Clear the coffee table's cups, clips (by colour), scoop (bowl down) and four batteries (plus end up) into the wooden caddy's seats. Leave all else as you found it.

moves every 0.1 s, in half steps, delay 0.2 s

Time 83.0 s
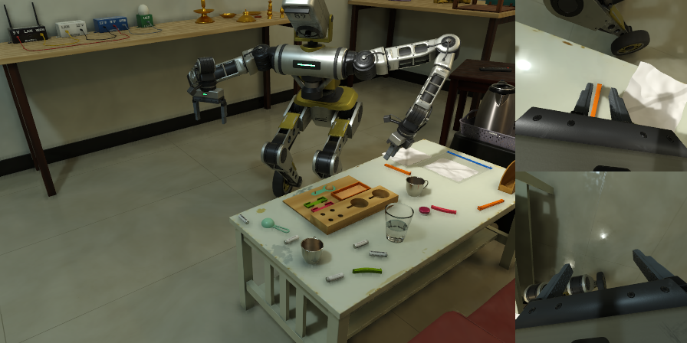C528 R448647635500600500410500543110e429622698 L623686623473591531575500566030e672586645

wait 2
L497518499
L497534499500502500500
L499542498
L500538500
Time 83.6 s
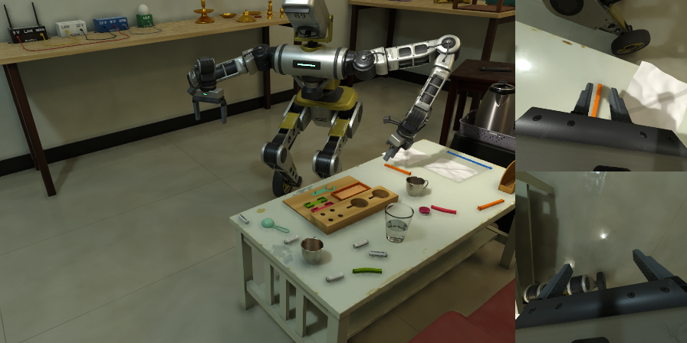C528 R448647635500600500410500543110e429622698 L623688623473591531576500565030e672586644

L500526500
hold
hold
L500500500497500499477
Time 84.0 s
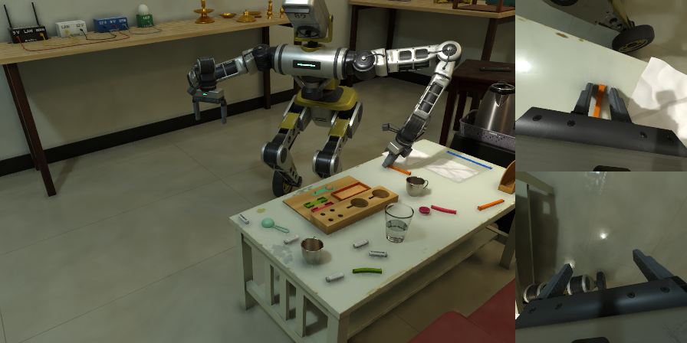C528 R448647635500600500410500543110e429622698 L623695623473591531576500565030e672591639

hold
L500500500500500500500
hold
hold
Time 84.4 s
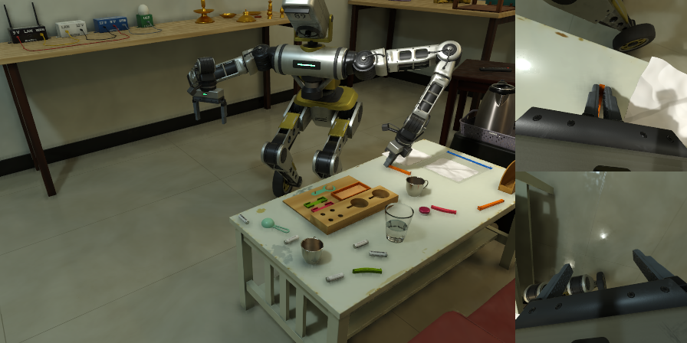C528 R448647635500600500410500543110e429622698 L623695623474592530576500565009e672590639

L500500500500500500497
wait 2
L500480500
L496462495500504500500
L478452470493528499500
L458456445488554497500
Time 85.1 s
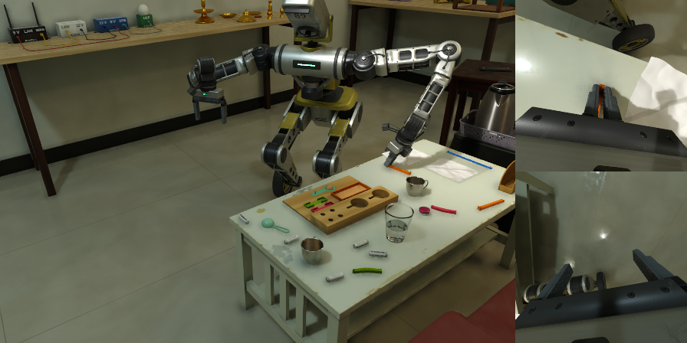C528 R448647635500600500410500543110e429622698 L623693623474591531576500565009e672590640

L441466423487574495500
L437480414487582495500
L435490409491586495500
L433494409496588495500
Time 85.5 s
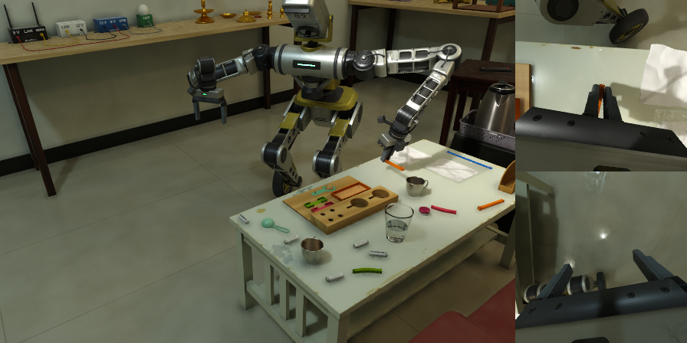C528 R448647635500600500410500543110e429622698 L615684613486594531594502535009e671595634

L433498409501588493500e412580392
L434502411505586491500
L437506412507584492500
L441512421513576494500
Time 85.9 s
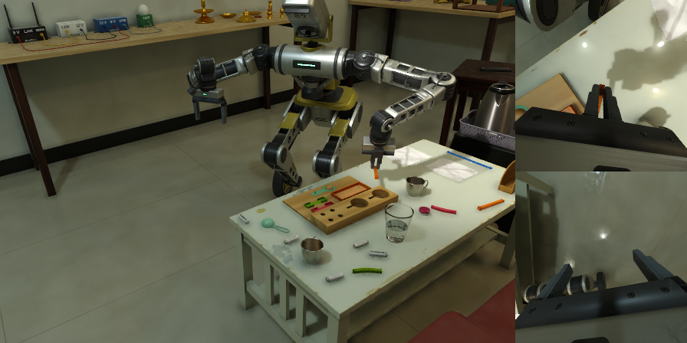C528 R448647635500600500410500543110e429622698 L601683593509595529596499472009e657614612

L456516441511558495500
L472518462508538494500
L487514482504518498500
L496506495500506500500
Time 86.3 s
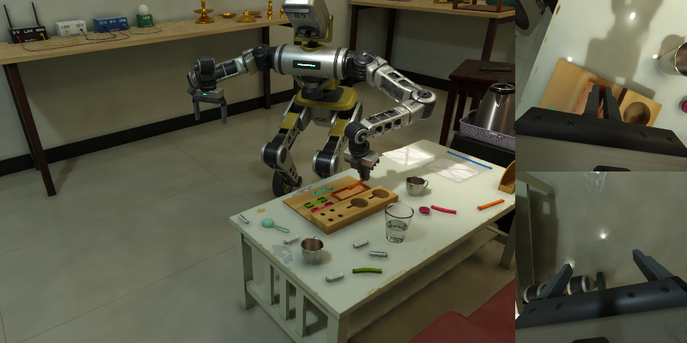C528 R448647635500600500410500543110e429622698 L589684577529592526568499427009e636623597

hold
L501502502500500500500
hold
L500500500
